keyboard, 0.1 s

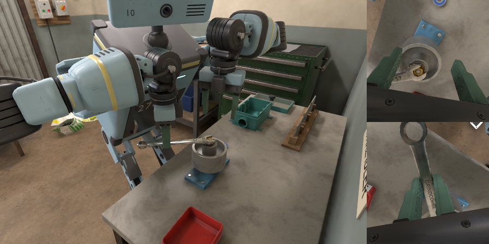R -50 339 483, 0 100 0, -11 0 99, 17. L 99 286 548, 0 100 1, 92 0 -39, 70. Base. Camera 1323, -1 50 86, 100 1 0

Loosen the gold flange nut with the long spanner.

R> d1 s3 q2 x16
